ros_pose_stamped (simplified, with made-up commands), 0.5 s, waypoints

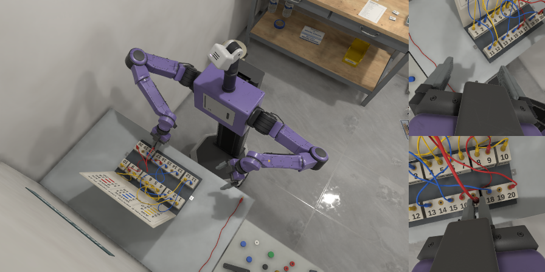R 453 -181 1014, 51 -10 -86, -2 -99 11, 11. L 417 224 1128, 47 -43 -77, -68 -73 -1, 94. Base. Camera 829 405 2477, -36 -25 -90, -59 81 1
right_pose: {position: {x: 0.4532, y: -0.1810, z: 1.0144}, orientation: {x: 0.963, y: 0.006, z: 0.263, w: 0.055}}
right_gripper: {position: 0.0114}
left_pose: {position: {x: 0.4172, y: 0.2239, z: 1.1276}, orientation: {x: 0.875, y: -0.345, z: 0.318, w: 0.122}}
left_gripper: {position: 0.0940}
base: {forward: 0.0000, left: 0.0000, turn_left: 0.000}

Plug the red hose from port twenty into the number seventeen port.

right_pose: {position: {x: 0.4701, y: -0.1736, z: 0.9424}, orientation: {x: 0.960, y: -0.033, z: 0.278, w: 0.011}}
right_gripper: {position: 0.0005}
left_pose: {position: {x: 0.4176, y: 0.2230, z: 1.1265}, orientation: {x: 0.875, y: -0.344, z: 0.318, w: 0.122}}
